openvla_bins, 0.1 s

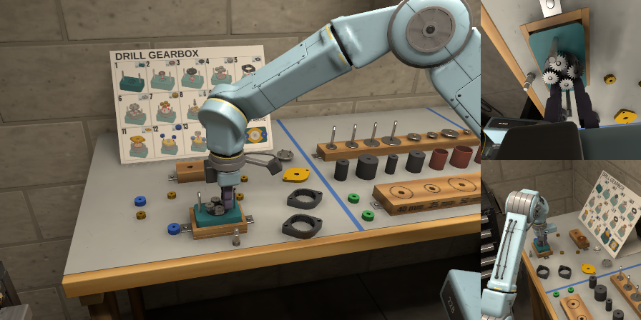R -26 84 742, -1 87 50, -22 -49 84, 16. Base. Camera 506, 1 -87 -50

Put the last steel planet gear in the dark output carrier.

128 128 128 128 128 128 111 128 128 128
